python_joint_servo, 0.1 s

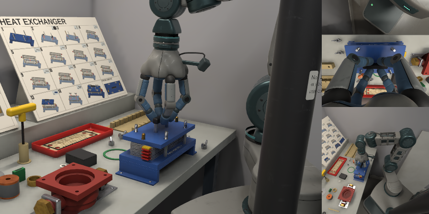R joints 30 -73 -14 125 0 69 -35, 386 90 121, 0 0 -100, 20 98 0, 20, tips 0 -19 156, 19 0 156, 0 20 156, -20 0 156. Torso joints 527. Base. Camera -356 491 369, 85 -45 -26, -46 -89 5
arm.servo_j([0.523, -1.279, -0.248, 2.185, -0.006, 1.202, -0.613])
arm.gripper.move(0.020)
arm.move_thumb(0.000, -0.019, 0.156)
arm.move_index(0.019, 0.000, 0.156)
arm.move_middle(0.000, 0.020, 0.156)
arm.move_ring(-0.020, 0.000, 0.156)
torso.move(0.527)
base.move(0.000, 0.000, 0.000)

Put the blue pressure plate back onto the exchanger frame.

arm.servo_j([0.523, -1.279, -0.249, 2.187, -0.006, 1.200, -0.614])
arm.gripper.move(0.022)
arm.move_thumb(0.000, -0.021, 0.156)
arm.move_index(0.021, 0.000, 0.156)
arm.move_middle(0.000, 0.022, 0.156)
arm.move_ring(-0.022, 0.000, 0.156)
